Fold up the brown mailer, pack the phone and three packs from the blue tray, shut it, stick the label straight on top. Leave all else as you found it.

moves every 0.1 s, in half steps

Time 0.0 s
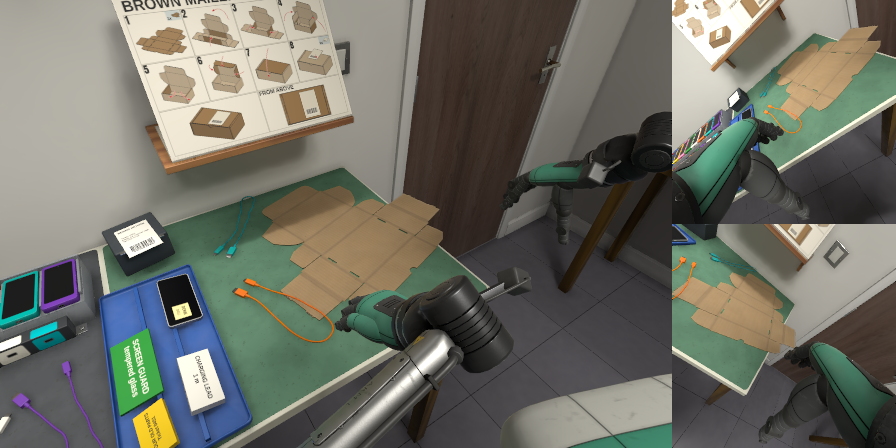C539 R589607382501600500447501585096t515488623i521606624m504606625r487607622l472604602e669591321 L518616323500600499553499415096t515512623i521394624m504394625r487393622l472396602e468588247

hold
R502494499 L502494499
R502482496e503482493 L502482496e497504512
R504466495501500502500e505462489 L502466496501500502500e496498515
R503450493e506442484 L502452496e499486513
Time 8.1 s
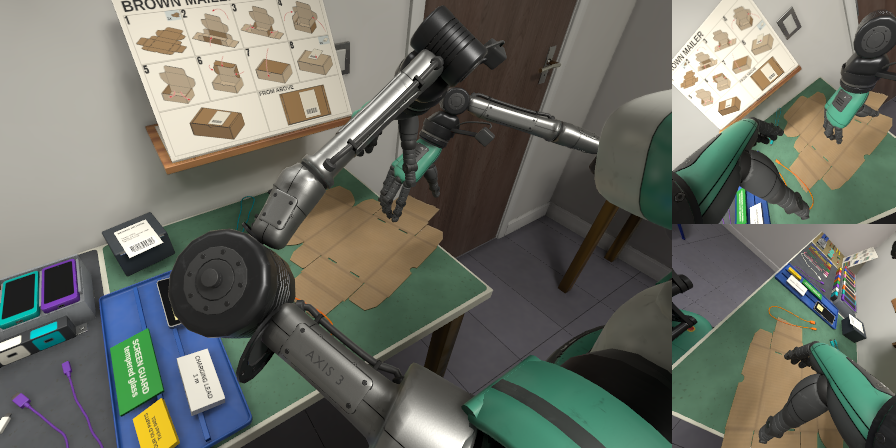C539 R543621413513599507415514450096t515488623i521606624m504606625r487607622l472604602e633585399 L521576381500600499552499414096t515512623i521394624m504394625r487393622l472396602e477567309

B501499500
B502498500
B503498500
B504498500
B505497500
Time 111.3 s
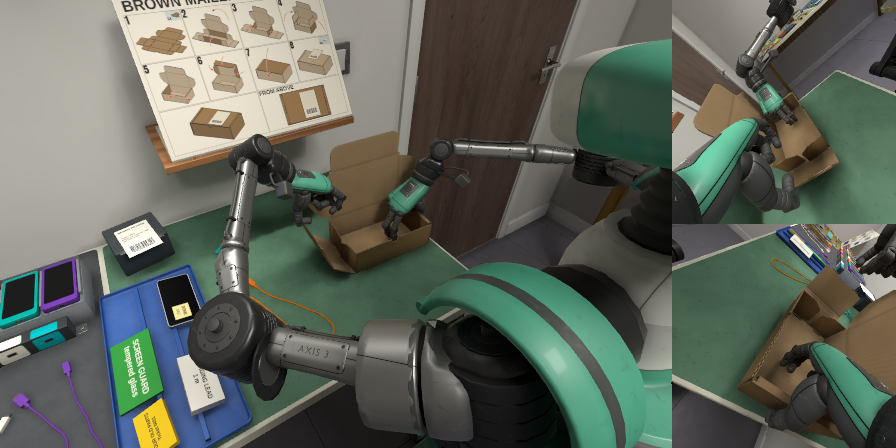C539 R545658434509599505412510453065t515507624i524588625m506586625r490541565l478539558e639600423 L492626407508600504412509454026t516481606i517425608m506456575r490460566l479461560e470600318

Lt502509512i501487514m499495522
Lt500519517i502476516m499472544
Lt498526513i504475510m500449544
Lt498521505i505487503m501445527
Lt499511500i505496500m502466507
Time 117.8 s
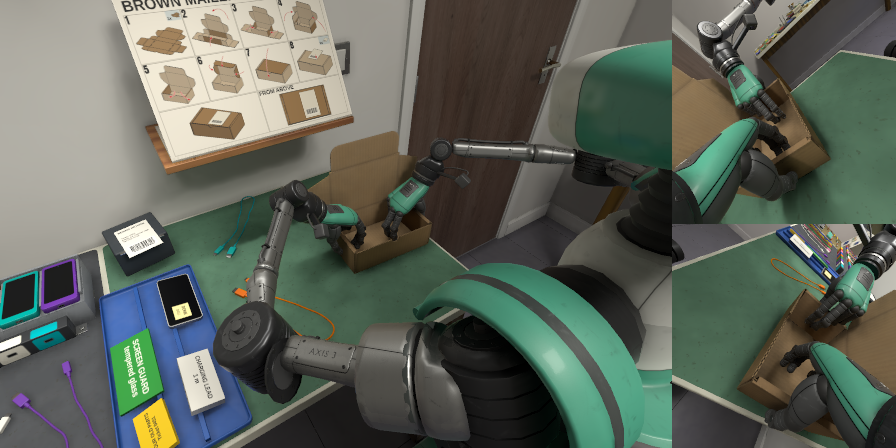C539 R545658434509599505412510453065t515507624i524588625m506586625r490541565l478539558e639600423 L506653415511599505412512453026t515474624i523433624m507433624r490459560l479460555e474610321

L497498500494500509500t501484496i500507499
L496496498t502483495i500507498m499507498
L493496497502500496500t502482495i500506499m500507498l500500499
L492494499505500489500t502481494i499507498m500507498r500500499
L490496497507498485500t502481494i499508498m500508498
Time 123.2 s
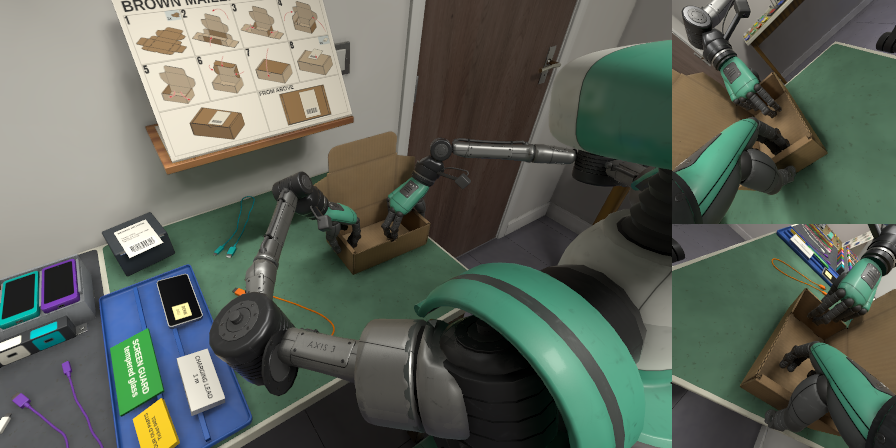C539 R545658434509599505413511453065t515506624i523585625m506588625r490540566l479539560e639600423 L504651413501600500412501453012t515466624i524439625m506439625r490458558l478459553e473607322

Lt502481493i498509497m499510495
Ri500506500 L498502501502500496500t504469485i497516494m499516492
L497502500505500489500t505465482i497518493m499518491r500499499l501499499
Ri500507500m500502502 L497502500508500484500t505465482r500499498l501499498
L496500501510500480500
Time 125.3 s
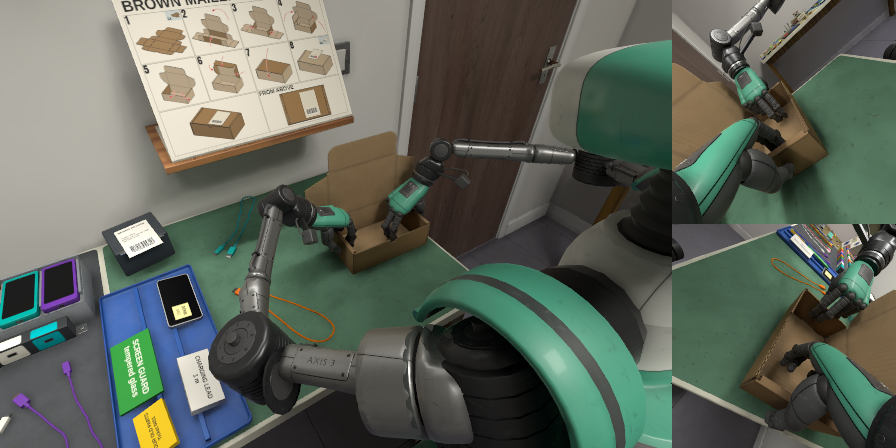C539 R545658434509599505412510453067t515506624i524589625m506587625r490540566l479539560e639600423 L503652413515599508413517453005t516462623i523442625m506442625r490456556l478459551e473611318

Ri500499501 L501516502491500511500t500493498i499504499
Ri500498501 L501518502491500509500t500494499
L500522500493500507500m500505498
Rm499502501 L499526498t500495498
Ri500497500 L499530498i500503498
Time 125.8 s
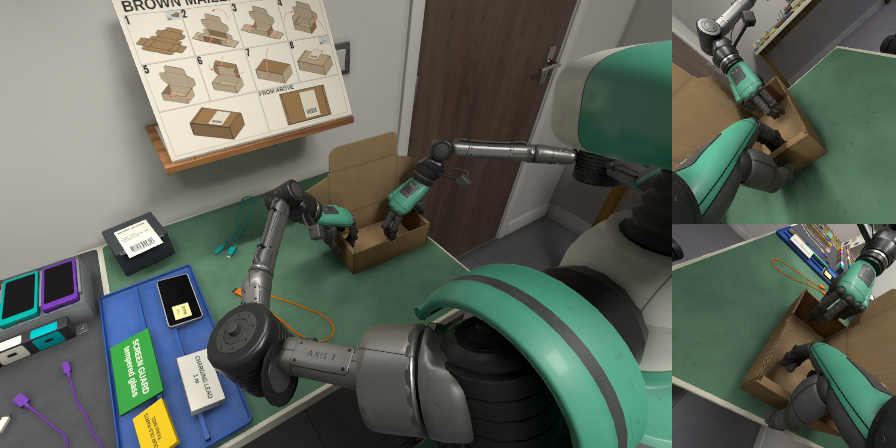C539 R545658434509599505412510453067t515506624i524589625m506587625r490540566l479539560e639600423 L503652413508600506412510453005t516463623i523442625m506442624r490456555l478459550e473608319

L496532498t500494498i500503499m500503499
Ri501496500 Li500502499
Rm500503501 L498530497
hold
Ri500497501
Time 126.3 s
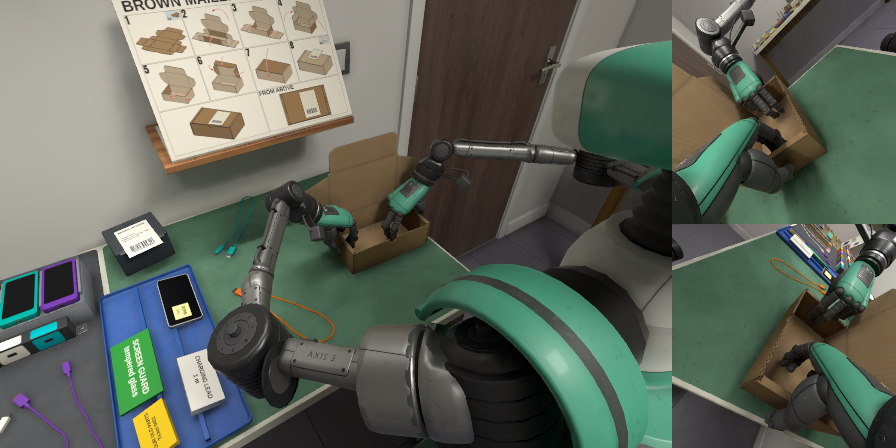C539 R545658434509599505412510453066t515506624i524588625m506587625r490540566l479539560e639600423 L503652413508599507412510453005t515463623i523442624m506442624r490456555l478458550e473609319

hold
Rm500503501 Lt500495499m500502500
Ri500497500m501503501 L498526497t500498500i500501500m500501500
Ri500496500 L498520497t500501500i500499500m500499500
L496514498t500501500i500498500
Ri499496500 L497506500t500502500i500498500m500498500
L499496498t500503500i500497500m500498500
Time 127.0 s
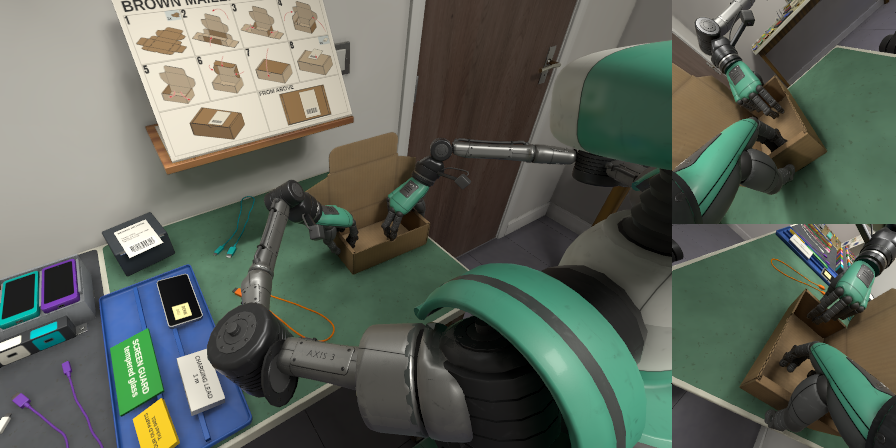C539 R545658434509599505412510453066t515506624i525588626m506587625r490540566l479539560e639600423 L503652413508600505412509453009t515465623i523440625m506441625r490456555l478458550e473609319

L499486498t500506500i500494500m500493500r500501501l500501501
L498476501t500508500i500493500m500492500r500501502
R505514504 L500470503t500507501i500494501r500502504l500501504
R505504504i498497500 L500460503t500505501r500502507l501501504
R507488503 L498448501r500501504l501501506
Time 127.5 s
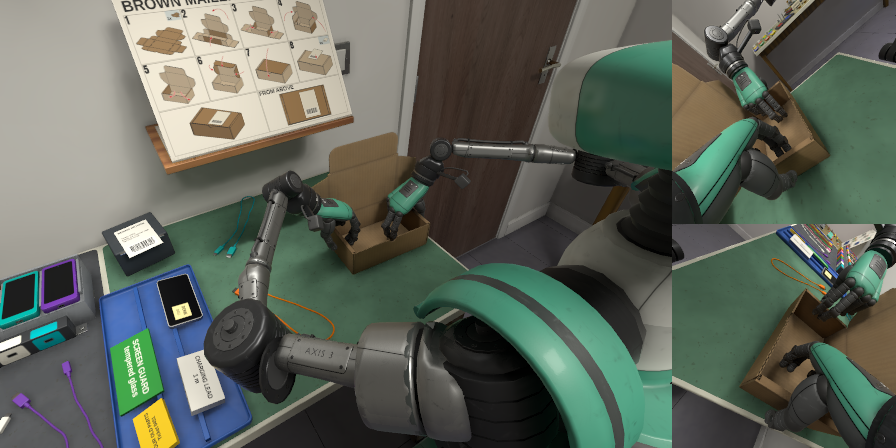C539 R545658434510599505412511453065t515506624i524585626m507588626r490540566l479539560e639600423 L503646412508600504412509453027t515474624i523432625m507432625r490459560l478460554e472607320

R507464503i499500500m500503500 L496438498500498500500i500499500
R506440501i501503500m500500499 L490440490498494501500t500501500m500499501r500500502l500501504
R508424497m500498499 L469456471497484502500l500500502e480474465
R513418493m500497500 L446472452497474502500r500500502e474476437
R520410490500502500500 L432484440495466504500r500500502
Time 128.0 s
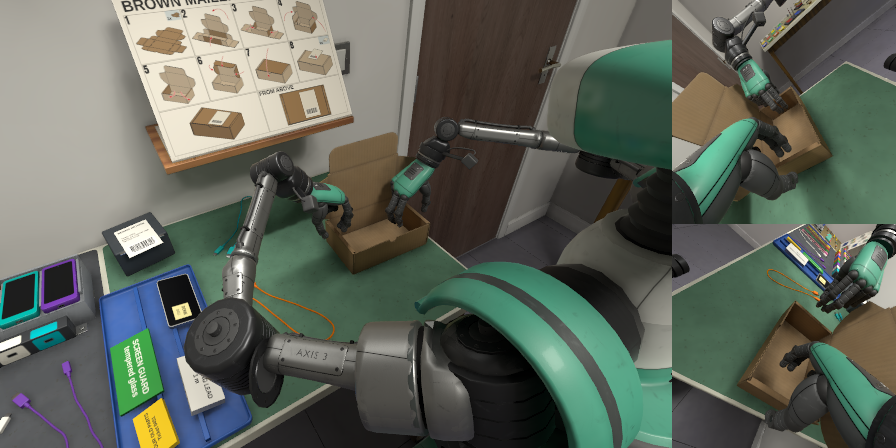C539 R547643434511599506413512453066t515506624i524587626m507589625r490540566l479539560e641595424 L496634408506600503417507444029t515475624i523431625m507431626r490459564l478461559e468601313

R529408492500506500500 L430486437495466504500
R544424500500516503500e554468493 L431488439495466506500
R559444514499526508500 L434488442495468506500r500501501
R566466524498532511500 L446490452496472505500
R564482528498536511500 L460494465497480502500
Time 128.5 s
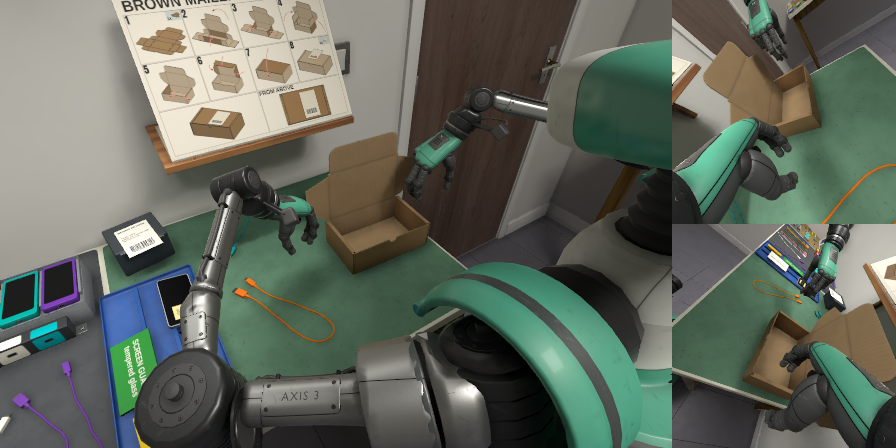C539 R558626436507600504406508468066t515506624i524587626m507587626r490540566l479539560e656588421 L480631393501600501437501423029t515475624i523431625m507431626r490460566l478461559e465596294

R563490529498536511500 L479498481
R561492530498536511500 L491498494498496501500
R561490530501536512500
R561490527501536512500
R561490527501536512500
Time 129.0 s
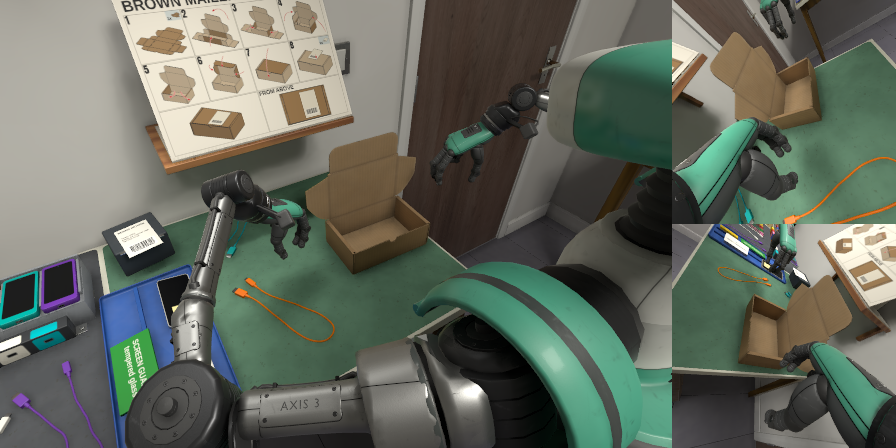C539 R574623443498600504400498499066t515506624i524587626m507587626r490540566l479539560e675586411 L477630391500600500440500420029t515475624i523431625m507431626r490460566l478461559e465595291

R561490527498536511500
R560490528498536511500
R560490528498536511500
R561490527501536512500
R560490526501534512500
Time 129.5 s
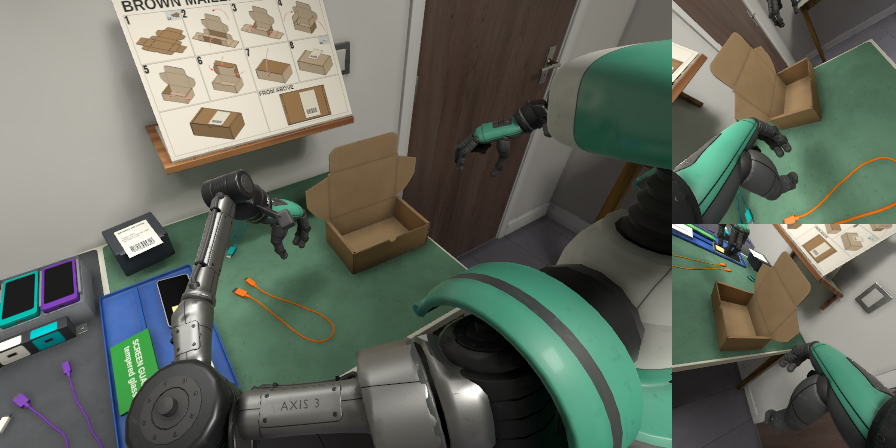C539 R589621450489599505406488531066t515506624i524587626m507587626r490540566l479539560e688582398 L477630391500600500440500420029t515475624i523431625m507431626r490460566l478461559e465595291

R551492523501528509500
R536496516499520506500
R519498509500512503500
hold
hold
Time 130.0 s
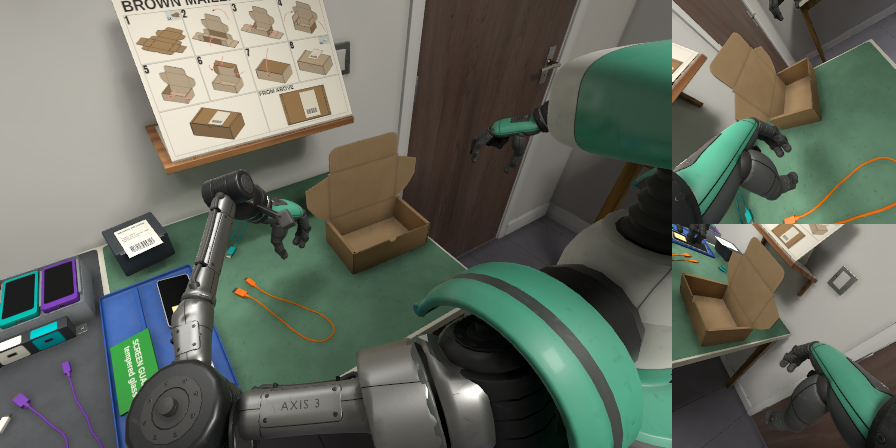C539 R597620454485599508412483545066t515506624i524587626m507587626r490540566l479539560e693580391 L477630391500600500440500420029t515475624i523431625m507431626r490460566l478461559e465595291

hold
hold
hold
L502500499
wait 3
B500503499
B500513495
B501527489
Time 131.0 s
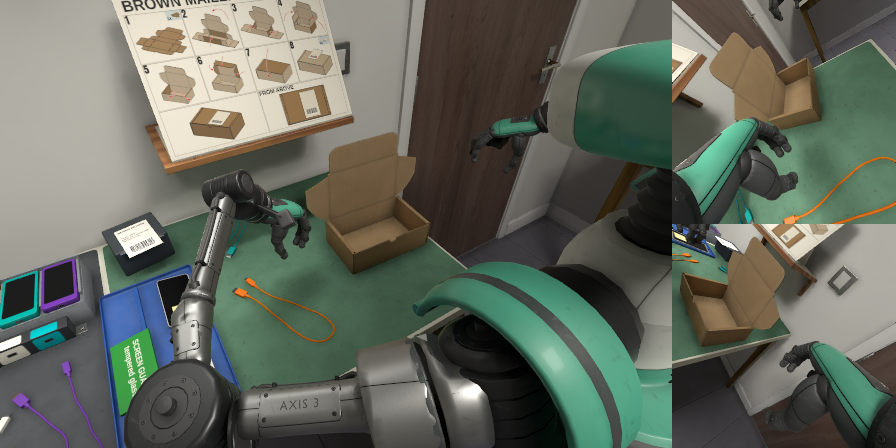C539 R596620453485599507413483545066t515506624i524587626m507587626r490540566l479539560e692580390 L477630390500600499440499420029t515475624i523431625m507431626r490460566l478461559e463595291

L494500495 B502541483
B502550480
B502554478
R497498500 B502553478
B502547480
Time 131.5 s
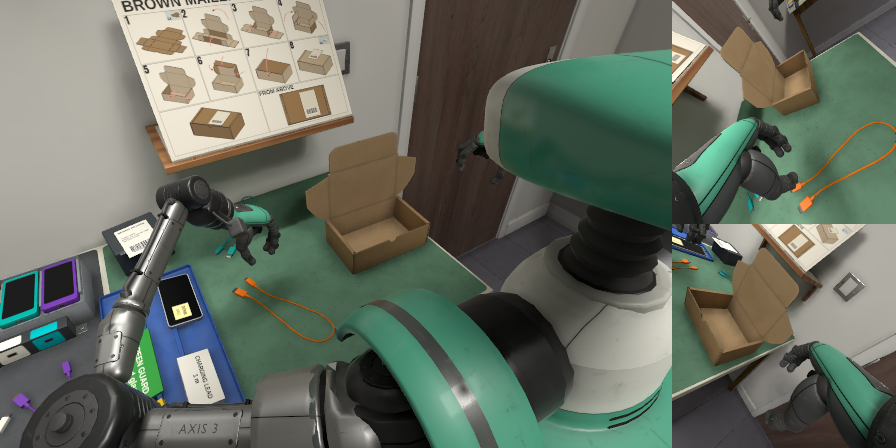C539 R583619440486599509416483551066t515506624i524587626m507587626r490540566l479539560e676580372 L460630386500600500435500424029t515475624i523431625m507431626r490460566l478461559e441595288

B501537484
B500524490
B500511496
hold
hold
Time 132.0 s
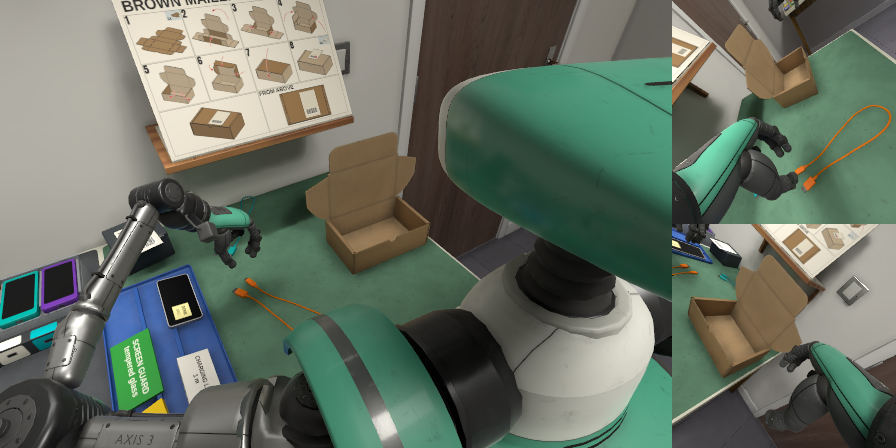C539 R578619435486599509417483554066t515506624i524587626m507587626r490540566l479539560e668580363 L452630384500600500432500426029t515475624i523431625m507431626r490460566l478461559e430595287

hold
hold
hold
hold
hold
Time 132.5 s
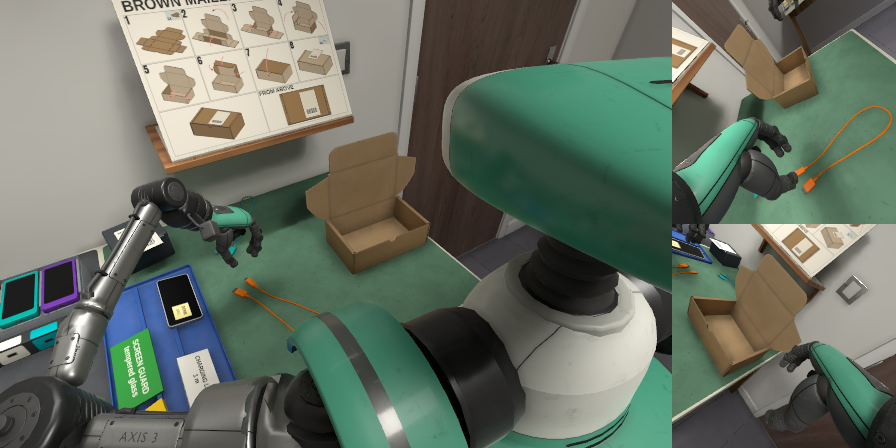C539 R578619435486599509417483554066t515506624i524587626m507587626r490540566l479539560e668580364 L453630385500600500432500426029t515475624i523431625m507431626r490460566l478461559e430595287

hold
hold
hold
Lt500503501i501496501m500499500
Lt500518502i501479499m500488500r499499505l500500502
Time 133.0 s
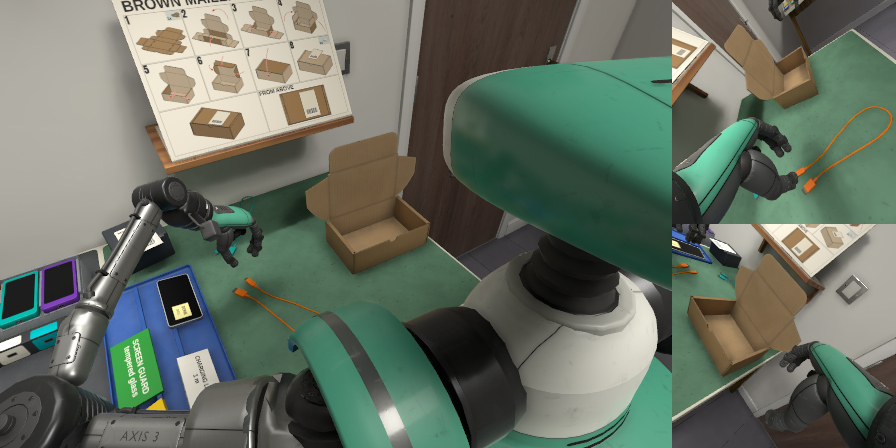C539 R578619436486599509417483554066t515506624i524587626m507587626r490540566l479539560e668580364 L453630385500600500432500426030t515476625i523430626m507431626r490460566l478461559e430595287

Lt498537498i500458493m499466497r498488532l501501516
Lt499549487i498451485m498450488r496452548l497477542
Lt499541483i497460482m498456485r497420535l492434537
Lt499526483r499422507l489415506
Lt501511491m499487492l491437484
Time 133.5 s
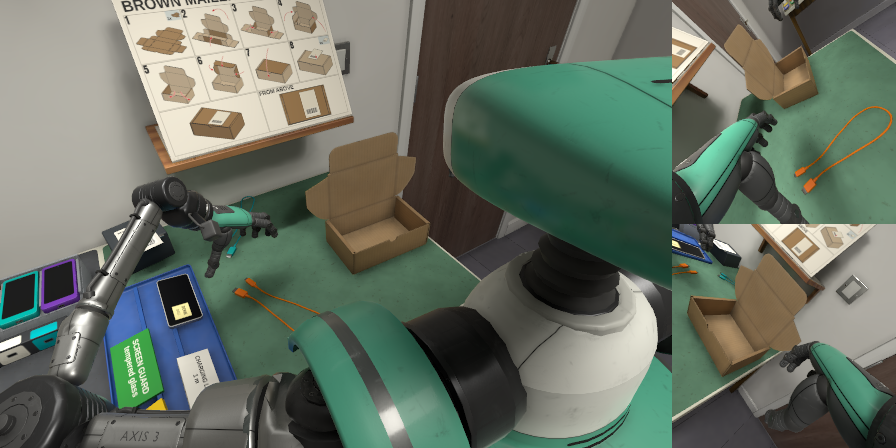C539 R578619436486599509417483554066t515506624i524587626m507587626r490540566l479539560e668580363 L453630385500600500432500426096t513531611i522373609m505376613r486388614l471402604e430595287

Lt502505495m499494495r501483491l500477485
Lt502501499m500499499r501497498l502495494
L498502494t501495505i500506505m500508506r500506506l504508507
L496504484500502500500t500489509i500511510m500511510r500510509l502511510
L492508471500506500500t500489509i500511509m500511509r500511509l501512510
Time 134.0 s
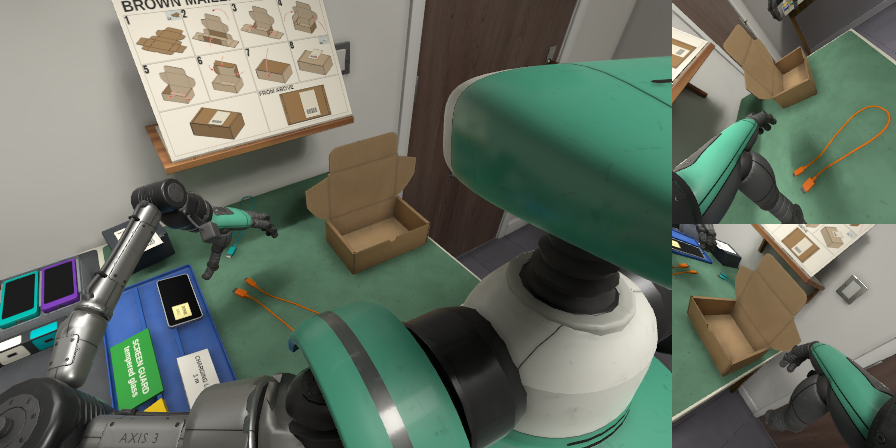C539 R578620436486599509417483554066t515506624i524587626m507587626r490540566l479539560e668580364 L453631384500600500432500427096t515531612i521375612m504377614r487376611l472387596e430595286

L488512459498508501500t500490506i500512508m500512508r500512508l500510507
L488516452498508501500i500513508m500513507r500513508l500510506
L488516449498508501500t500496502i500512507m500512506r500512506l500510505
L487518451498508501500t500496502i500511506m500511503r500512503l500511505
L487516451498508501500t500494503i500512503m500511501r500512501l499505502
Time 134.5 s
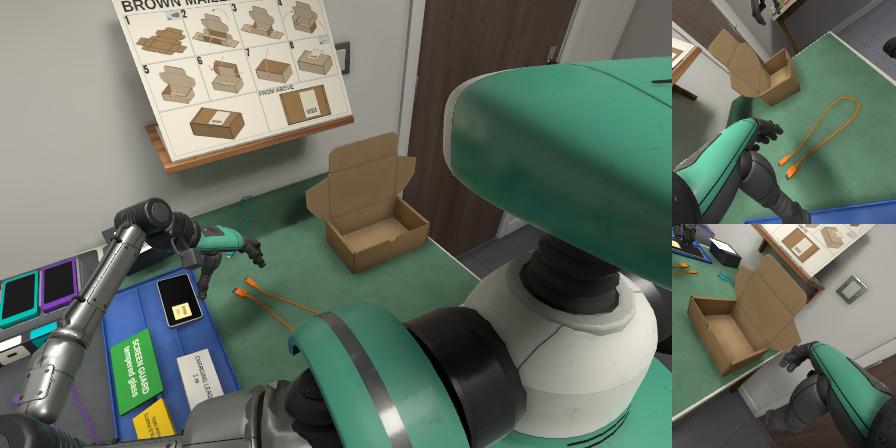C539 R578619436486599509417483554066t515506624i524587626m507587626r490540566l479539560e668580364 L449634372499600499427499432096t515519619i521394624m504395625r488395622l473407608e430592275

L487516451500508500500t500492504i500510501m500512500r500512500l499502501
L488516452500510500500t500493504i500509500m500513500r500512500
L487516451498510501500t500490503i500510500m500505500r500504500
L487516451498508501500t500490502i500506500m500505500r500504500
L487516451498508501500t500492501i500505500r500502500
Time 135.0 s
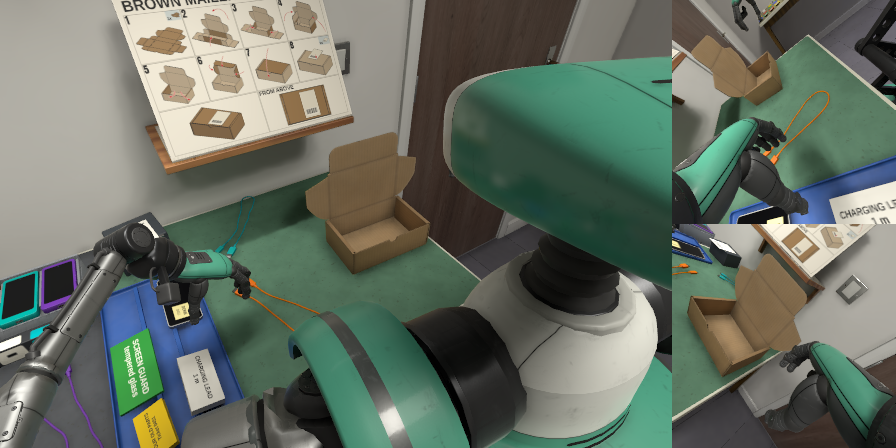C539 R578619436486599509417483554066t515506624i524587626m507587626r490540566l479539560e668580364 L446638360498600499422498437081t515506624i521410625m504409625r488409622l472409609e432587265

L487518451498508501500t500490500
L487516451498508501500t500495500
L487516451498508501500t500495500
L488516452498510501500i500501500
L488516452498510501500t500494500i500504500m500502500
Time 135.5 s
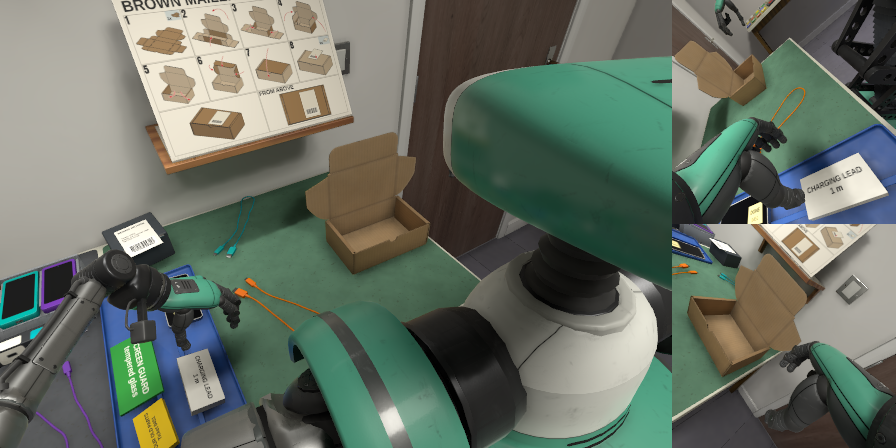C539 R578619436486599509417483554066t515506624i524587626m507587626r490540566l479539560e668580364 L443643347497600498418496443070t515497624i521412625m504412625r488411622l472409609e434581256

L487516451497508500500t500497500i500500501m499500500
L487516451498508501500i500499500
L488514457498508501500m500499500
L491512467
L495506479500504500500
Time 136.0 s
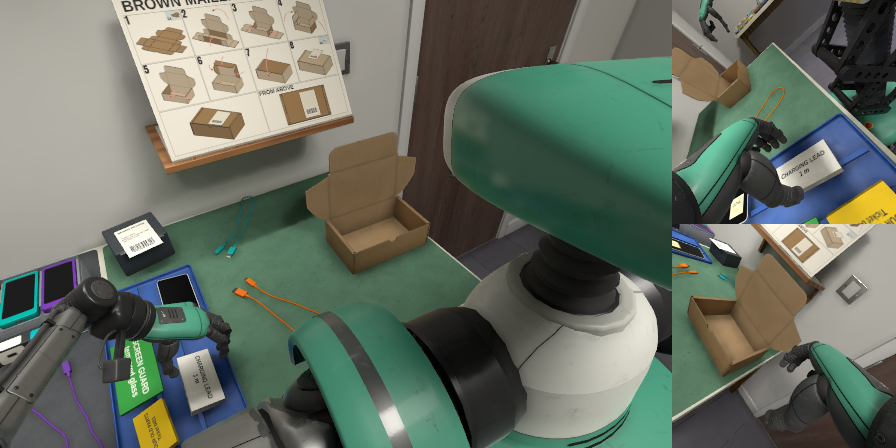C539 R578619436486599509417483554066t515506624i524587626m507587626r490540566l479539560e668580364 L440647336496600498414495449067t515494624i521412625m504412625r488411622l472409609e437575250

hold
hold
L500500500
hold
L500502500t500501500i500499500m500499500r500499500l500499500
L500510500
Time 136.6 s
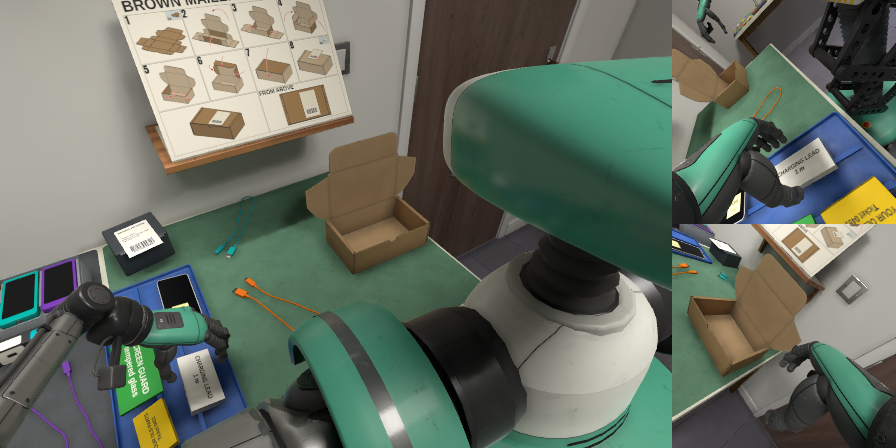C539 R578619436486599509417483554066t515506624i524587626m507587626r490540566l479539560e668580364 L439647335496600498414496450068t515495624i521412625m504412625r488411622l472409609e438575250

L497520500499498498500
L497532500
L496536498
L499534498
L499526498
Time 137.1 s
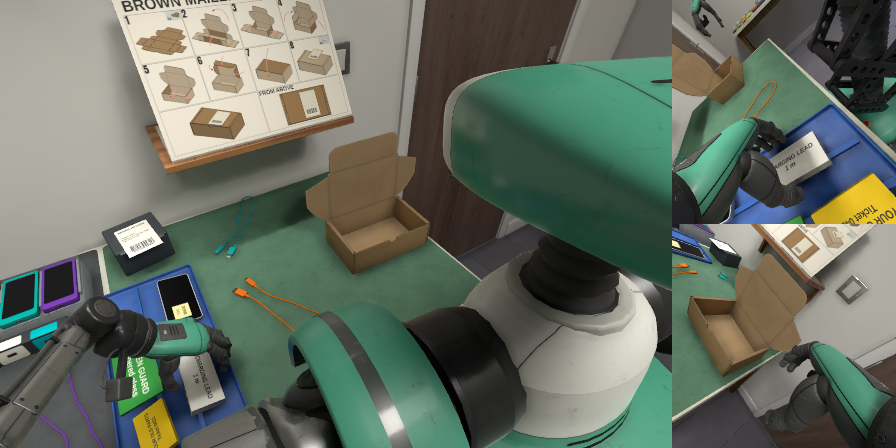C539 R578619436486599509417483554066t515506624i524587626m507587626r490540566l479539560e668580364 L439655335497600497414496449069t515495624i521411625m504411625r488410622l472410609e437577251

L500518500
L499512498
L500508500
hold
hold
Lt500499500i500501500m500500501l500501500
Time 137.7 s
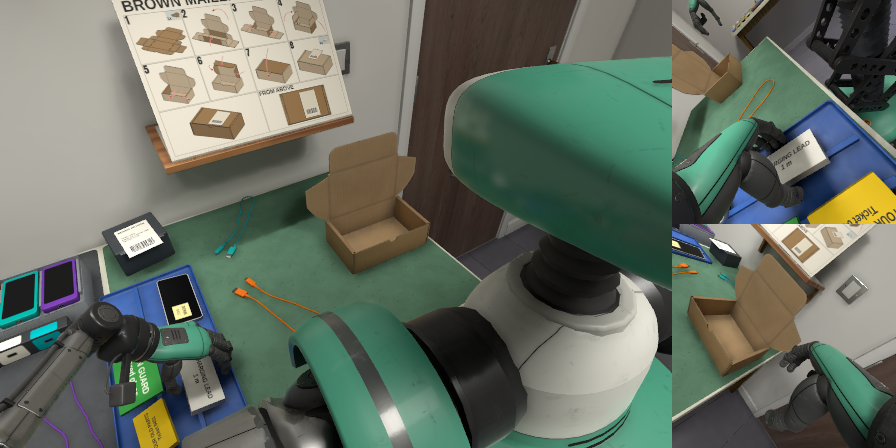C539 R578619436486599509417483554066t515506624i524587626m507587626r490540566l479539560e668580364 L439657335497600498414496449068t515495624i521411625m504412625r488410622l472410609e436578252

Lt500495500i500506500m500505500r500505500l500505500
L499500498500500500500l500504500
Lt500495500i500506500m500505500r500505500l500501499
Lt500496500i500505500m500505500r500505500l499498498
L500500500t500496500i500505500m500505500r500505500
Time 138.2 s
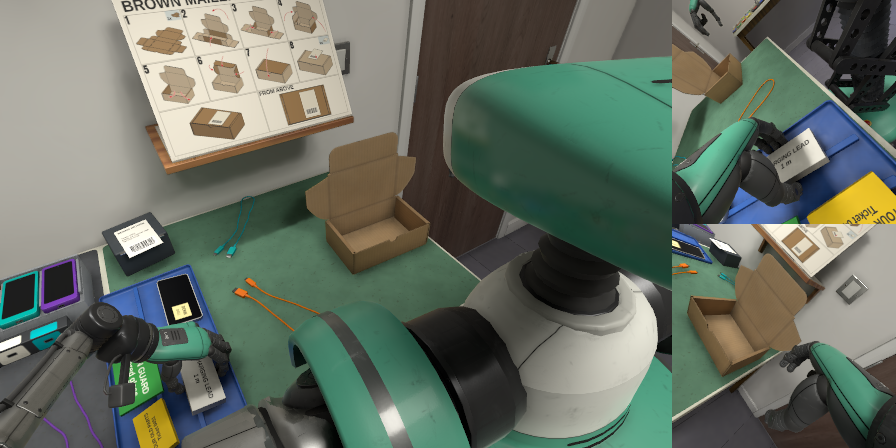C539 R578620436486599509417483554066t515506624i524587626m507587626r490540566l479539560e668580364 L439657335497600498414497449056t515489624i521418625m504417625r488416622l473417611e436577252

Lt500496500i500505500m500505500r500505500l499495498
Lt500501500i499500500m500501500r500505500l500493499
Lt500496500i500501500r500505500l500501500
Lt500490499i500503500r500501500l500502500
Lt500487499i500506500m500502500r500502500l500501500
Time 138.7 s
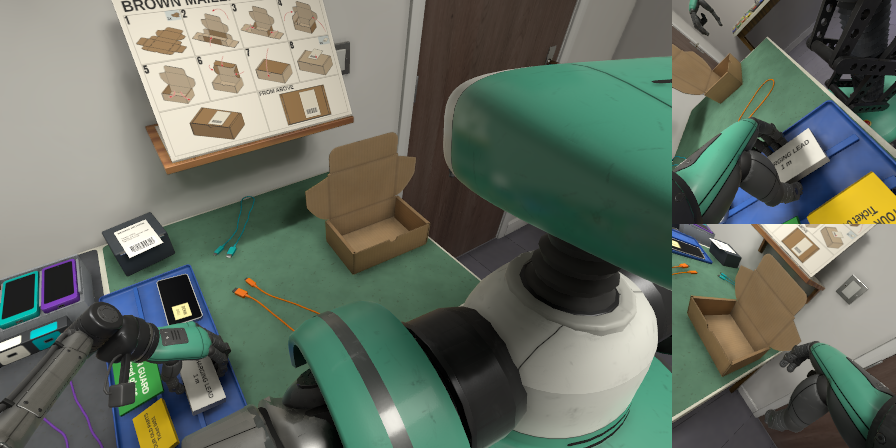C539 R578619436486599509417483554066t515506624i524587626m507587626r490540566l479539560e668580364 L439657335497600498414497449053t516489624i521420625m504420625r488421622l472414609e436578252

Ll500501500
Lt500489499i500508499m500504499r500503499l500501500
Lm500504499l500501500
Ll500501500
Lt499488499m500503500
hold
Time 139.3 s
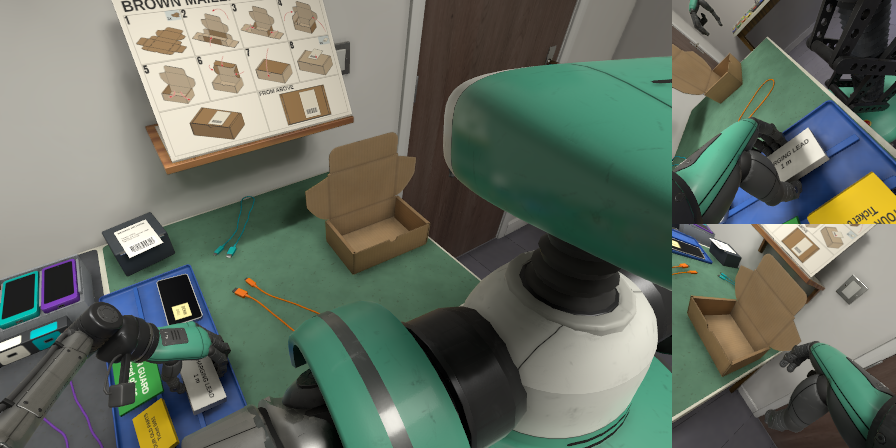C539 R578619436486599509417483554066t515506624i524587626m507587626r490540566l479539560e668580364 L439657335497600498414497449051t516487624i521421625m504421625r487421621l472415609e436578252

hold
L500494500
L500484500
L500462500
L500446500
